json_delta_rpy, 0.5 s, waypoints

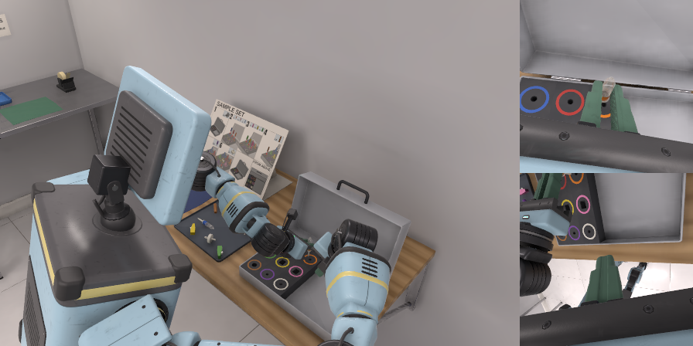R 505 -174 216, -2 45 -89, 28 -85 -44, 0. L 608 8 109, 80 13 -58, 15 -99 -2, 12. Base. Camera -18 -733 1022, 43 71 -56, 86 -52 0

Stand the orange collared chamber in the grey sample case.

{"right": {"position": {"x": 0.3, "y": -0.4, "z": -0.1}, "rotation": {"roll": 0.0, "pitch": -0.1, "yaw": -0.1}}, "left": {"position": {"x": 2.2, "y": -4.4, "z": -3.3}, "rotation": {"roll": -0.1, "pitch": 0.2, "yaw": 0.1}, "grip": 0.00}, "base": {"forward": -0.5, "left": -0.1, "turn_left": 0.0}}
